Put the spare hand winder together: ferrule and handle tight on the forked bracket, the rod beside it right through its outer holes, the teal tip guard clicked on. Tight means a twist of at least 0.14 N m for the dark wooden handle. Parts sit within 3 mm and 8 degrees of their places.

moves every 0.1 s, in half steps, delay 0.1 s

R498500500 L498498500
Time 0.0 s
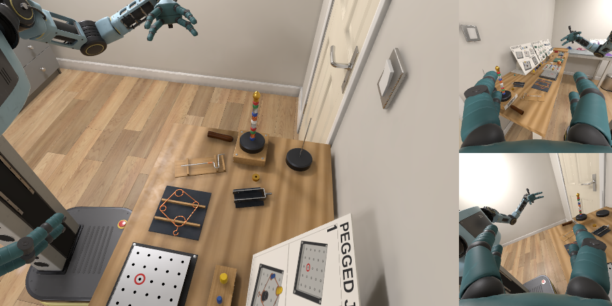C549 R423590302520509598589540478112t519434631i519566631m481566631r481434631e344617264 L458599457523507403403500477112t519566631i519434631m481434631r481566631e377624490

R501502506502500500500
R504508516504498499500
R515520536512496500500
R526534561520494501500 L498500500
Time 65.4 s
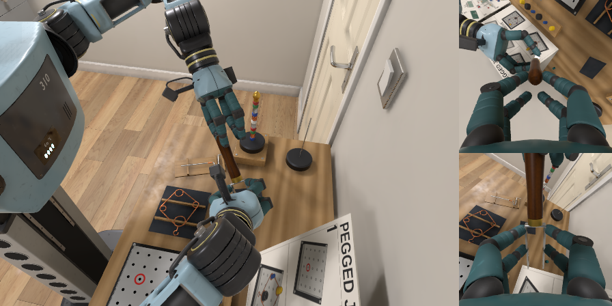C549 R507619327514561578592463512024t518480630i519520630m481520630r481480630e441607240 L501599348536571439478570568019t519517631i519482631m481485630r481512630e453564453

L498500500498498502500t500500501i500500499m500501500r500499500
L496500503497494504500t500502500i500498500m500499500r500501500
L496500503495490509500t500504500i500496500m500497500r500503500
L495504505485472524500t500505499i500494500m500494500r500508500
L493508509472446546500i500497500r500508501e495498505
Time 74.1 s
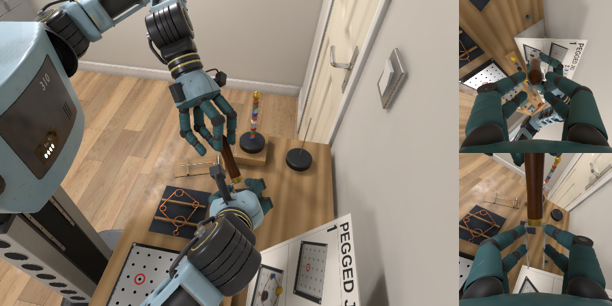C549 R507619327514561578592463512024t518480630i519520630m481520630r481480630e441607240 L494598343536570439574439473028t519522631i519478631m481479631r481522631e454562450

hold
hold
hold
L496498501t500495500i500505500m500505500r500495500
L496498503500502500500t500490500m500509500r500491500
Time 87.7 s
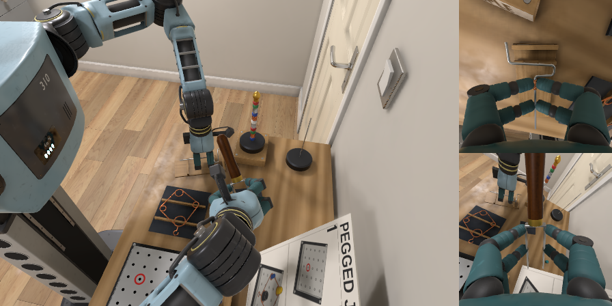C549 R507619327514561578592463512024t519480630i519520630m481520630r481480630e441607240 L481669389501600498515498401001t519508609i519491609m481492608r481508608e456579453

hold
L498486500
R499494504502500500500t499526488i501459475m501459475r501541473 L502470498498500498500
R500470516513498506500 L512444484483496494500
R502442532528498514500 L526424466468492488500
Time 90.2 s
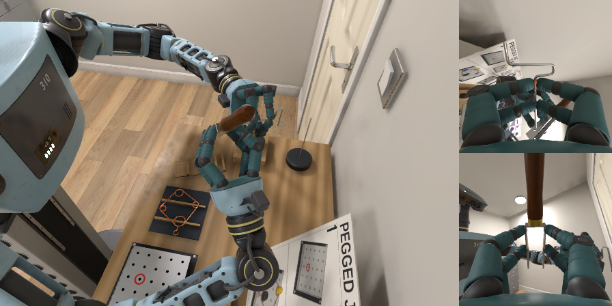C549 R497584335474439575591510540024t518480630i519520630m481520630r481480630e441634269 L517594350540490409504401513000t519508609i519491608m481492608r481508609e444610457

hold
hold
hold
L496498497
L495500493500498500500
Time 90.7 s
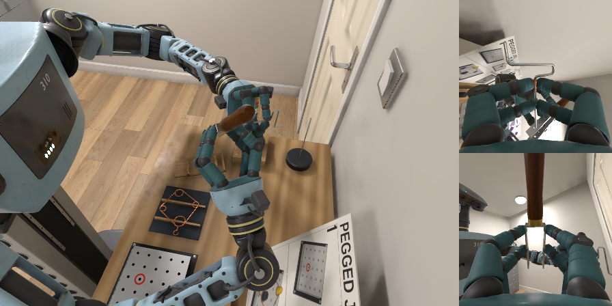C549 R498584335474439575591510540024t518480630i519520630m481520630r481480630e441634269 L516594349540489409504401513000t519508609i519491608m481492608r481508609e444610457

L493498491
L493498491502498500500
L493498493
hold
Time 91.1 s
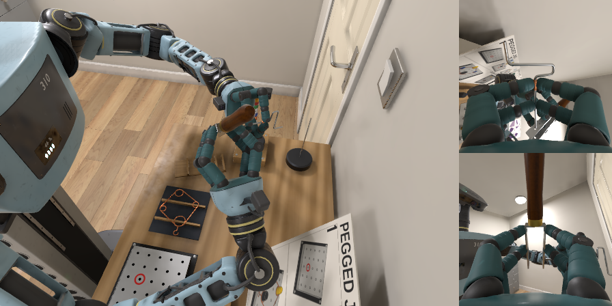C549 R498584335474439575591510540024t518480630i519520630m481520630r481480630e441634269 L515594348541489409504401513000t519508609i519491608m481492608r481508609e444609457

hold
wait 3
Lm500502500r500497498
hold
hold
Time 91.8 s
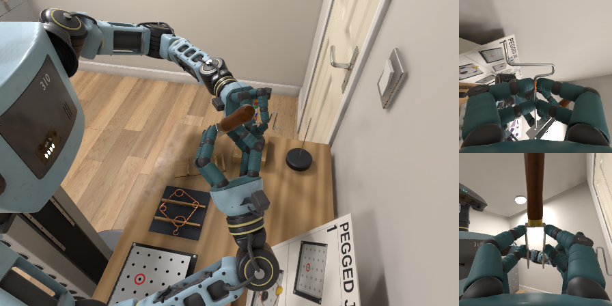C549 R498584335474439575591510540024t518480630i519520630m481520630r481480630e441634269 L515594347541490409504401513000t519508609i519491608m481492608r481508609e445608457

L494500499
hold
L492498497
L490498497
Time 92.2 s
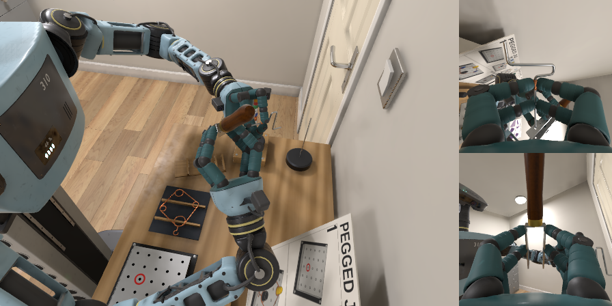C549 R498584335474439575591510540024t518480630i519520630m481520630r481480630e441634269 L515594347541490409504401513000t519508609i519491608m481492609r481508609e445608457

hold
L492498497
Lm500503498
hold
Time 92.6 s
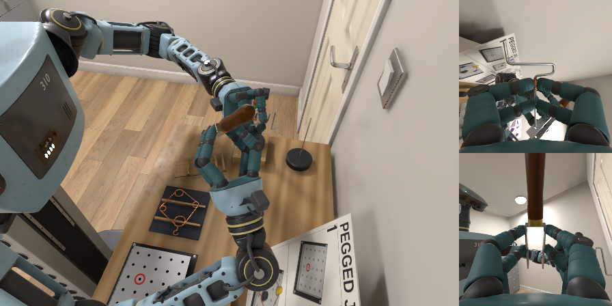C549 R497584335473439575591510541024t518480630i519520630m481520630r481479630e441634269 L514594347541490409504401513000t519508609i519491608m481492609r481508609e444608457

hold
L500498500
L504498501
L504500503
L505500505
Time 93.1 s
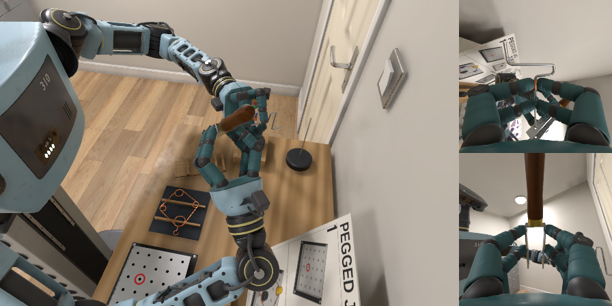C549 R497584335474439575591510541024t518480630i519520630m481520630r481480630e441634269 L515594347541490409504401513000t519508609i519491608m481492609r481508609e445608457

L501500504
L496498501500498498500
hold
hold
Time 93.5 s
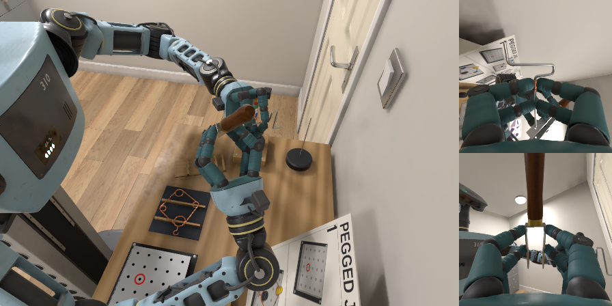C549 R498584335474439575591510540024t518480630i519520630m481520630r481480630e441634269 L515594348541490409503401513000t519508609i519491608m481492609r481508609e444609457

L498498498500500500500
hold
hold
hold
L496498501
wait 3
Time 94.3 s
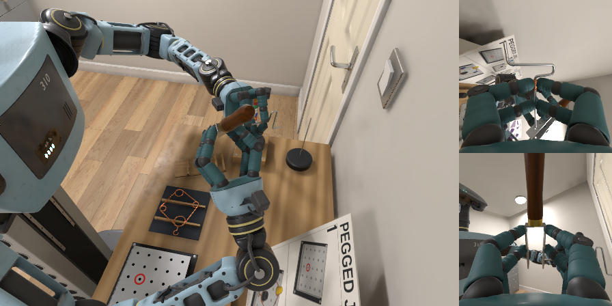C549 R498584335474439575591510540024t518480630i519520630m481520630r481480630e441634269 L515594348541490410503401513000t519508609i519491608m481492609r481508609e444608457

hold
Li500503499m500503497
hold
L496498501
hold
L494498499
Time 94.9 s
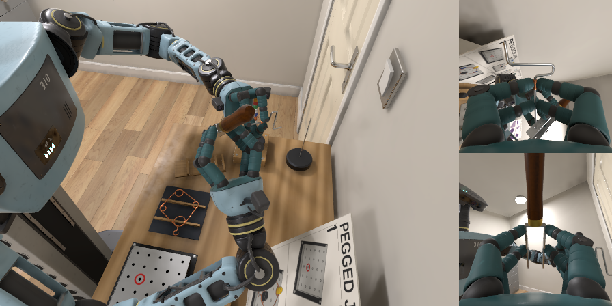C549 R498584335474439575591510540024t518480630i519520630m481520630r481480630e441634269 L515594348541490410503401513001t519508609i519491609m481493608r481508609e444608457

hold
L492498497
L492498497
L490498497
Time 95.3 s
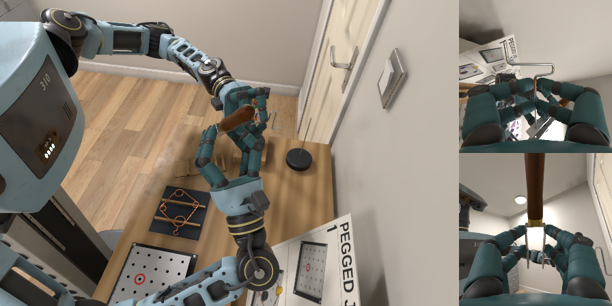C549 R497584335474439575591510540024t518480630i519520630m481520630r481480630e441634269 L514594348541490410503401513001t519508609i519491609m481493608r481508609e444608457

L492498497
hold
hold
L498498498
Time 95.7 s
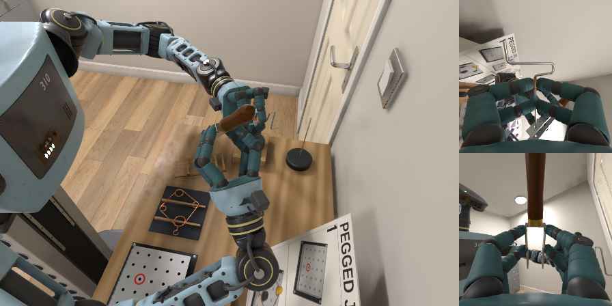C549 R497584335473439575591511541024t518480630i519520630m481520630r481479630e441634269 L514594348541490410503401513001t519508609i519491609m481493608r481508609e444608458

hold
L500500500
hold
L500500498
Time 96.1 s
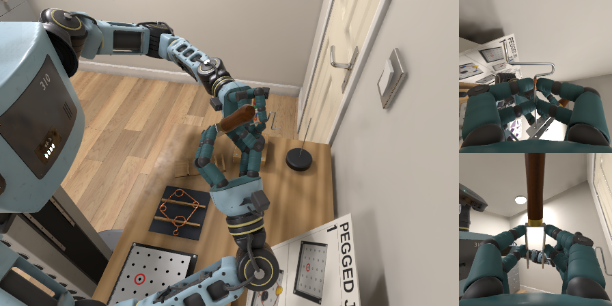C549 R497584335474439575591511541024t518480630i519520630m481520630r481479630e441634269 L514594348541490409503401513001t519508609i519491609m481493608r481508609e444608457

hold
Li500504497m500502499
hold
L498498498
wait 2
L496500499
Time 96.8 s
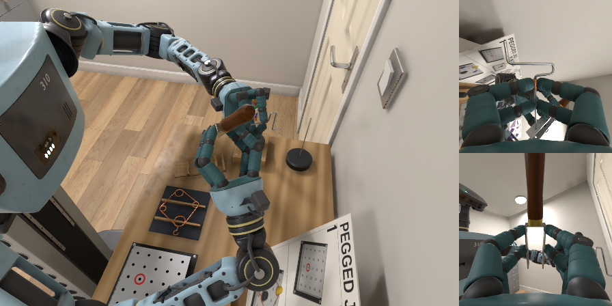C549 R497584335474439575591510541024t518480630i519520630m481520630r481479630e441634269 L514594347541490409503401513000t519508609i519491609m481493608r481508609e444608457

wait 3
L496498501
hold
L496498503
L498498502
L501500504
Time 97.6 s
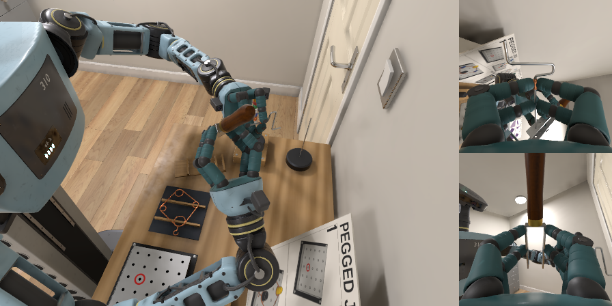C549 R497584335474439575591510541024t518480630i519520630m481520630r481479630e441634269 L514594348541490409503401513000t519508609i519491609m481493608r481508609e444608457

hold
hold
L500498500
hold
hold
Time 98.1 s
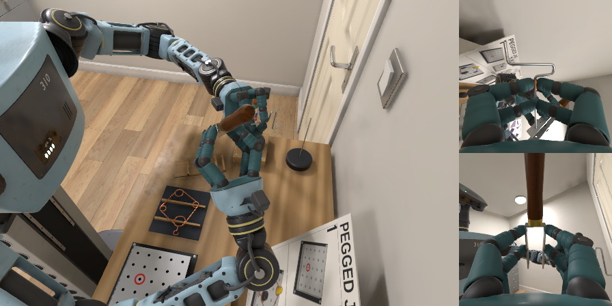C549 R498584335474439575591510540024t518480630i519520630m481520630r481480630e441634269 L515594348541490409503401513000t519508609i519491608m481492608r481508609e444609457

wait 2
L498498498
L500498498
L499498496
hold
L497498496
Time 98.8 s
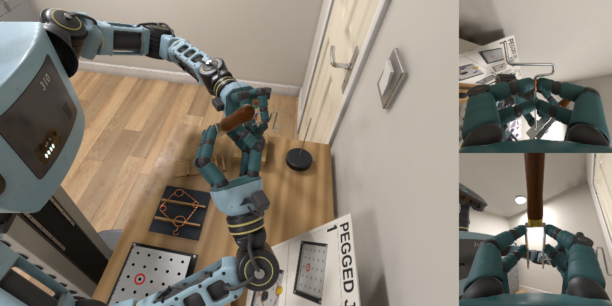C549 R498584335474439575591510540024t518480630i519520630m481520630r481480630e441634269 L515594348541490410503401513000t519508609i519491608m481492608r481508609e444609457

hold
L496498499
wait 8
L496498499
hold
L494498499
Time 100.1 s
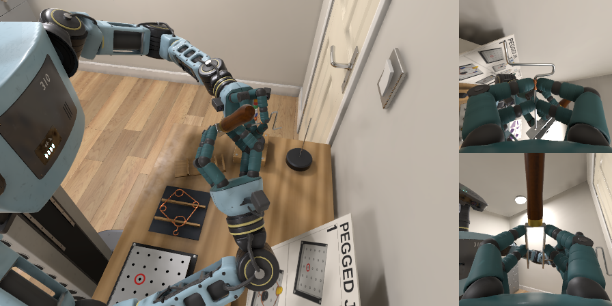C549 R498584335474439575591510540024t518480630i519520630m481520630r481480630e441634269 L515594347541490410503401513000t519508609i519491608m481492608r481508609e445608457

hold
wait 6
L496498499
L494498497
L492498497
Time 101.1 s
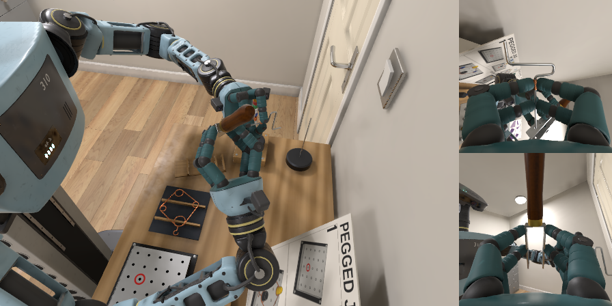C549 R498584335474439575591510540024t518480630i519520630m481520630r481480630e441634269 L514594347541490410503401513000t519508609i519491608m481492608r481508609e445608457

L489498495
L485498494
L481496492m500501499r500497497
L479496491
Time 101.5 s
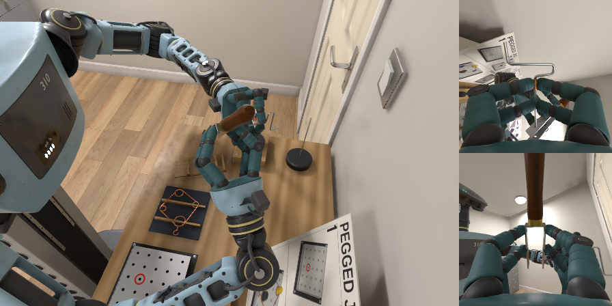C549 R498584335474439575591510540024t518480630i519520630m481520630r481480630e441634269 L513594347541490410503401513000t519508609i519491608m481492608r481508609e444608457

L479496491
L479496491
L483498492
L485498494
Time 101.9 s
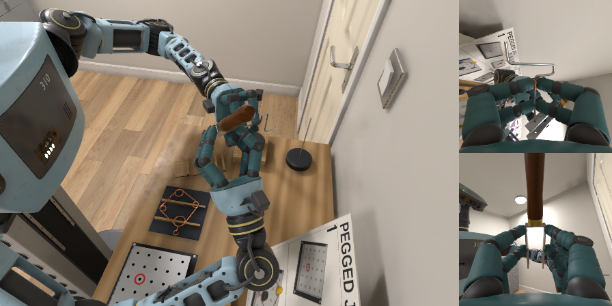C549 R498584335474439575591510540024t518480630i519520630m481520630r481480630e441634269 L509593345541490410503401513000t519508609i519491608m481492608r481507608e444606458

hold
hold
hold
hold
hold
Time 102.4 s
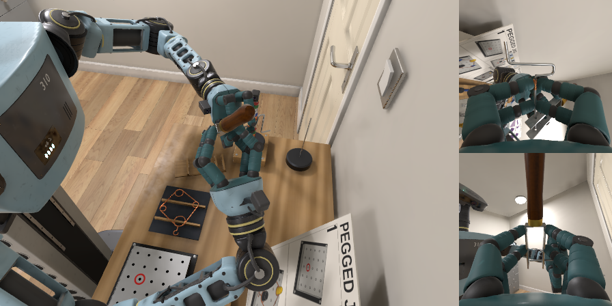C549 R498584335474439575591510540024t518480630i519520630m481520630r481480630e441634269 L508593344541490410503401513000t519508609i519491608m481492608r481507608e444605459

hold
hold
hold
L496498501498498502500
Li500504497r500498499
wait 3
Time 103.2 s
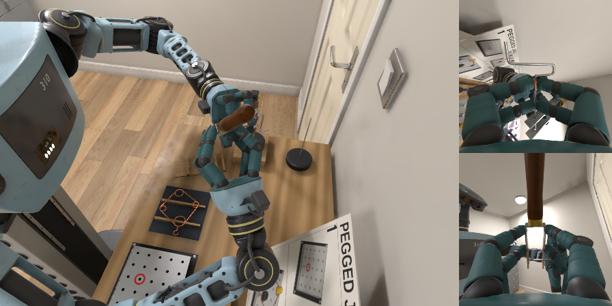C549 R498584335474439575591510540024t518480630i519520630m481520630r481480630e441634269 L508593345542489410504401514000t519508609i519491608m481492608r481508608e444605459

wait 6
L496498499
hold
hold
L496500499
L494500499
hold
L494498499
Rt501527488i499459475m499459475r499542473 L492498497
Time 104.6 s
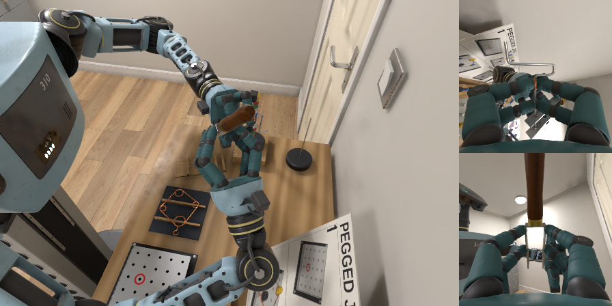C549 R498584335474439575591510540024t518480630i519520630m481520630r481480630e441634269 L508593344542489410504401514000t519508609i519491608m481492608r481508608e444605459

Ri499459475m499459475r499542473 L489498495
Ri499459475m499459475r499542473 L489498495
Ri499459475m499459475r499542473 L489496495
Ri499459475m499459475r499542473
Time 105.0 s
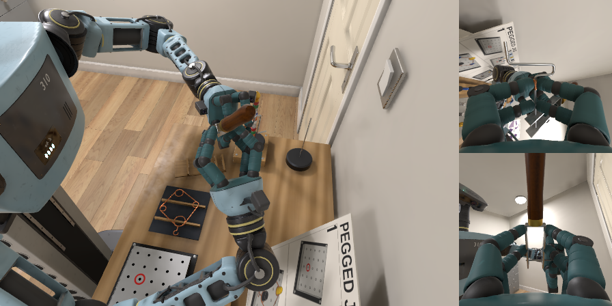C549 R498584335474439575591510540024t519480630i519520630m481520630r481480630e441634269 L506593344542489410504401514000t519508609i519491608m481492608r481508608e444604459

hold
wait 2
Lt500499499i500502499m500501500r500499500
Lt500501500i500501500m500501500r500501500
Lt500502500i500498500m500498500r500502500
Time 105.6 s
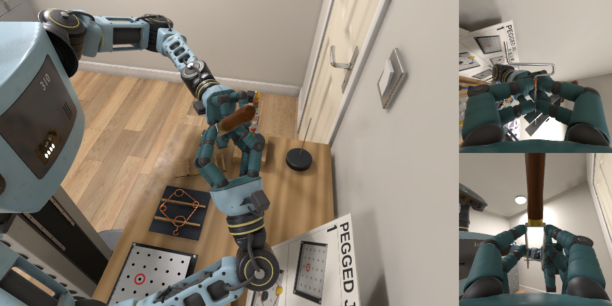C549 R498584335474439575591510540024t519480630i519520630m481520630r481480630e441634269 L506593344542489410504401514000t519508609i519491608m481492608r481508608e444604459

Lt500504500i500496500m500496500r500504500
hold
hold
hold
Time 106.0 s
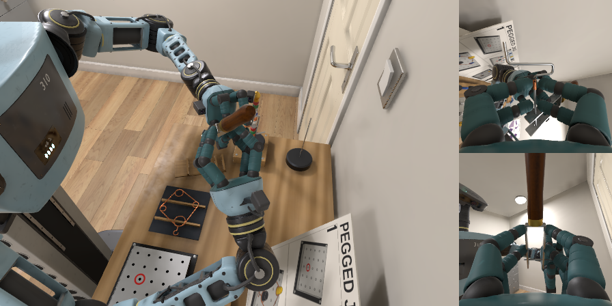C549 R498584335474439575591510540024t519480630i519520630m481520630r481480630e441634269 L506593344542489410504401514008t519512609i519488609m481488609r481511609e444604459

hold
L495500505
L490498513
L487498524
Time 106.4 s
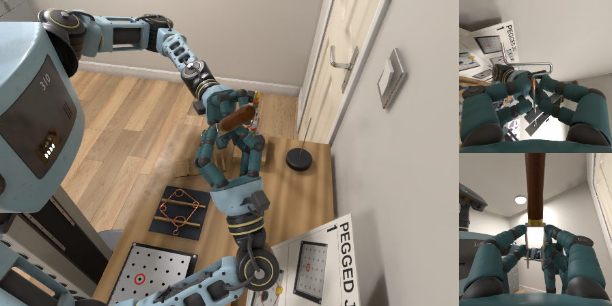C549 R498584335474439575591510540024t519480630i519520630m481520630r481480630e441634269 L506593344542490410504401514009t519512609i519487609m481488609r481512609e444604460

L484496534
L501498538504500503500
L532496540509502505500r500501500
R498498500 L562496540513502508500
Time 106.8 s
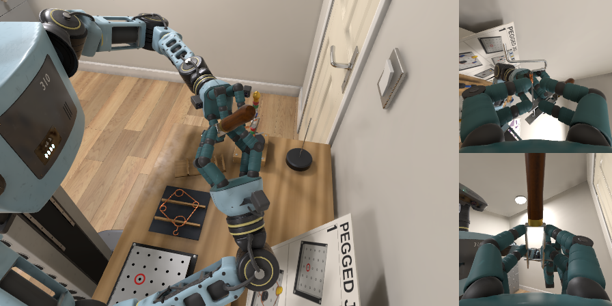C549 R497584335474439575591510540024t519480630i519520630m481520630r481480630e441634269 L504593349542490410505401513009t519512609i519487609m481488609r481512609e440604463

L578498540515504510500m500499500
L579498532517502510500
L569498515515502508500
L552498495
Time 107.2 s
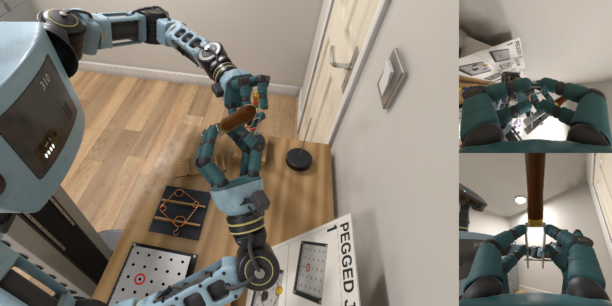C549 R498584335474439575591510540024t519480630i519520630m481520630r481480630e441634269 L516593355541500409510401505009t519513609i519487609m481487609r481513609e443599463

L531500476
L508500469
L486496470502500500500
L469494476
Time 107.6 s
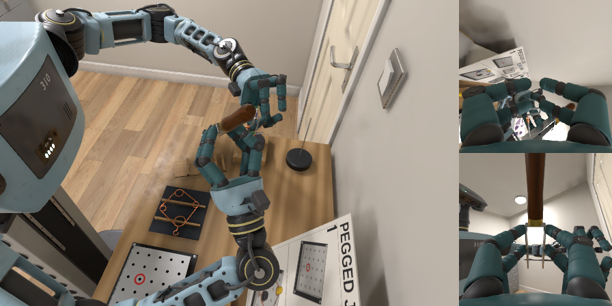C549 R498584335474439575591510540024t519480630i519520630m481520630r481480630e441634269 L523593353540504409512401501009t519513609i519487609m481487609r481513609e448596459

L459492481
L457494481
L459494481m500500501
L466496484
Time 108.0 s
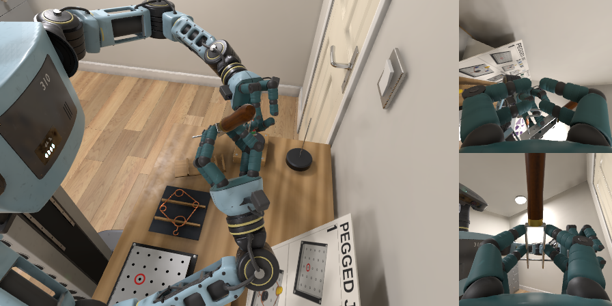C549 R497584335474439575591510540024t519480630i519520630m481520630r481479630e441634269 L517592349540505409512401500009t519513609i519487609m481487609r481513609e448591460

L472496488
L481496492
L487498496
hold
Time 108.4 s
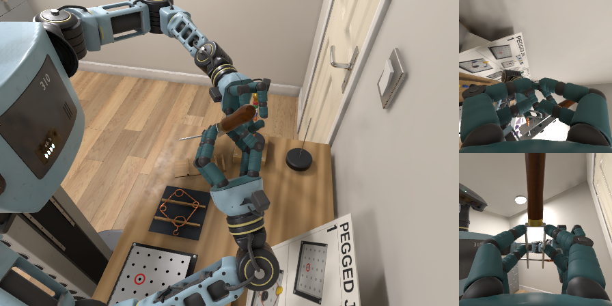C549 R498584335474439575591510540024t519480630i519520630m481520630r481479630e441634269 L513592347540505409512401500009t519513609i519487609m481487609r481513609e448589461

L496498499
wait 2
Lm500500499
hold
L496498501
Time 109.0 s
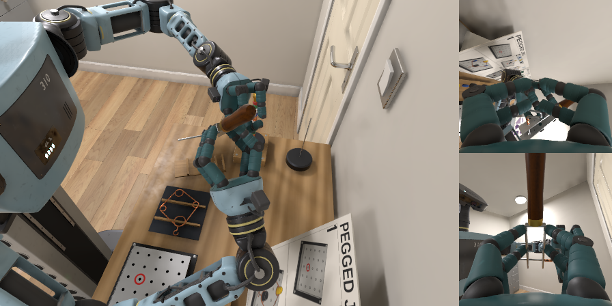C549 R498584335474439575591510540024t519480630i519520630m481520630r481479630e441634269 L513592347540505408512401500009t519513609i519487609m481487609r481513609e448589461

L491498511
L485498524
L474496548
L466496567m500500501
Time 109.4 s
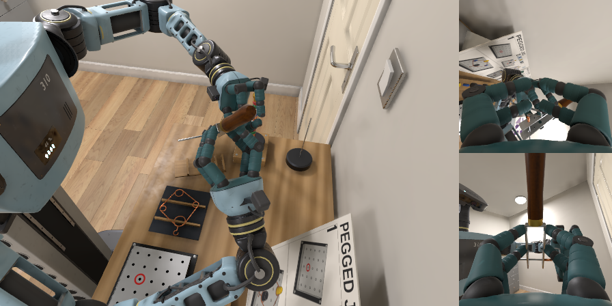C549 R498584335474439575591510540024t519480630i519520630m481520630r481480630e441634269 L512592348540505408512401500009t519513609i519487609m481487608r481513609e446589462

L466494565
L473496552500500500500
L484496528
hold
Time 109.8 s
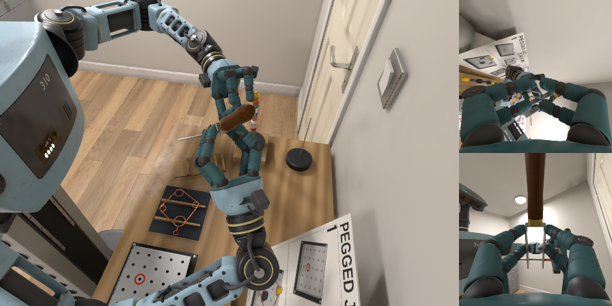C549 R497584335474439575591510540024t519480630i519520630m481520630r481480630e441634269 L507591360541505409512401500009t519513609i519487609m481487609r481513609e435592469

hold
hold
hold
hold
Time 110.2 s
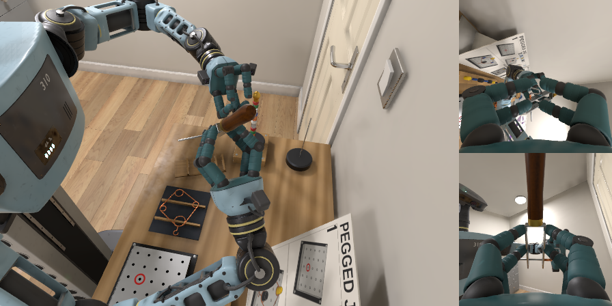C549 R498584335474439575591510540024t519480630i519520630m481520630r481479630e441634269 L507591361540505409512401500009t519513609i519487609m481487609r481513609e435592469

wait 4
Lt500502503i500498503m500498503r500502503
Lt500513513i500487514m500487513r500513514
Lt500531521i500468522m500468521r500532522
Lt500543518i500455519m500455519r500545519
Lt500537509i500460510m500460510r500540510
